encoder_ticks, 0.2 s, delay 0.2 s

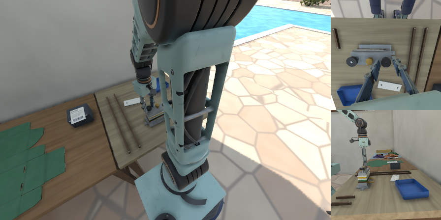R joints 3 6 -5 124 1 51 155, 389 -49 148, 0 1 -100, -27 96 1, 43. Torso joints 294. Camera -15 94 625, 54 -34 -77, -54 -84 0
2084,2114,1987,3453,2064,2627,3813,43,294

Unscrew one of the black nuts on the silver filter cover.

2088,2114,1991,3453,2063,2627,3759,25,294
